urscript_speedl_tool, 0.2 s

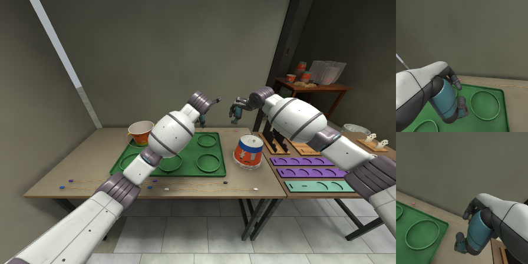R 213 413 727, -26 96 10, 0 -11 99, 25, tips 24 29 140, 25 92 140, 8 56 101. L 10 413 673, 23 95 23, 55 7 -83, 10, tips 24 -37 133, 26 -80 136, 9 -54 93. Base. Head 0 35. Camera 1413, 0 57 82, 100 0 0

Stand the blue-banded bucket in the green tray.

speedl(in_tool([0.000, 0.000, 0.000, 0.00, 0.00, 0.00]), a=5) # right
rq_move(0) # right
set_thumb([-0.014, -0.235, -0.079]) # right
set_index([0.029, 0.205, -0.061]) # right
set_middle([-0.005, 0.372, 0.083]) # right
speedl(in_tool([0.000, 0.000, 0.000, 0.00, 0.00, 0.00]), a=5) # left
rq_move(234) # left
set_thumb([0.000, 0.000, 0.000]) # left
set_index([0.000, 0.000, 0.000]) # left
set_middle([0.000, 0.000, 0.000]) # left
set_base([0.000, 0.000, 0.00])
set_head([0.00, 0.00])
